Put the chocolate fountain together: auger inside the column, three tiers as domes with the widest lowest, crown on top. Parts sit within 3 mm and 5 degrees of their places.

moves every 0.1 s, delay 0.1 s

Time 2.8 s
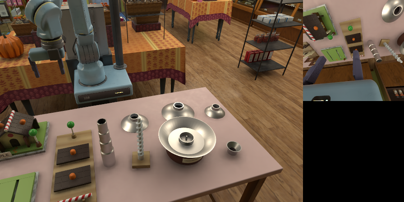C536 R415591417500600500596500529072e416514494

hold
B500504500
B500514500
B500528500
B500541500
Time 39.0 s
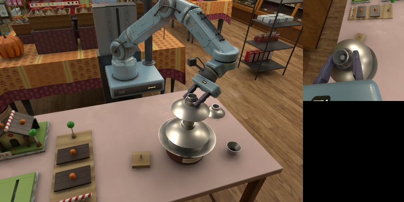C536 R526608399430557456447500585045e519549484

R500520500
R500526500
R500522500
R500513500
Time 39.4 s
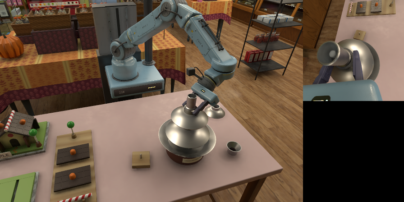C536 R526618399430557457447500585045e521552482

R500506501
hold
hold
R500500500500500500513
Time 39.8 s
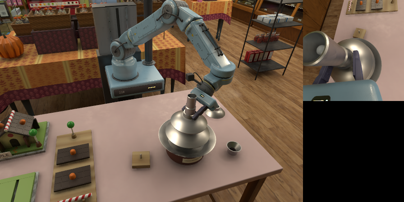C536 R526621399430557456447500585045e522554481

hold
hold
hold
R501500501501500500510
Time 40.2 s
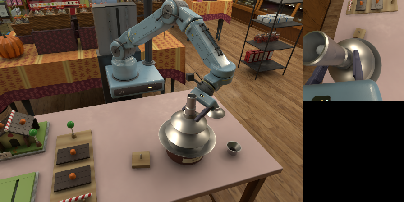C536 R526621399430557456447500585058e522554481

R503498506
R508496512
R517494518500500500495
R526495523
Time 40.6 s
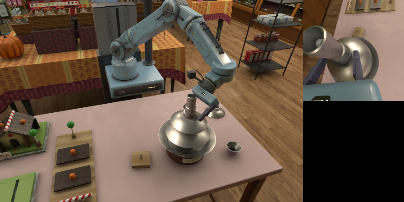C536 R529620403430557457447500585068e522553483

R530502530
R531511537
R530516539
R529518539
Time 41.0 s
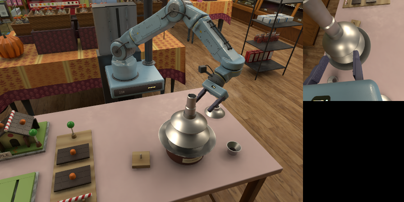C536 R542622416430557457447500585063e528554490

R528519539
R528519539
R528520540
R527520539
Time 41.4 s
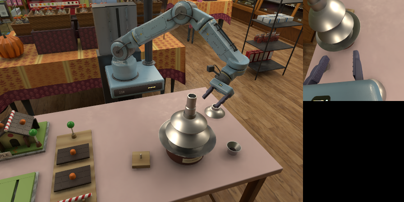C536 R554630433430557457447500585063e535558498

R527522538
R527522538
R526524538
R526525538
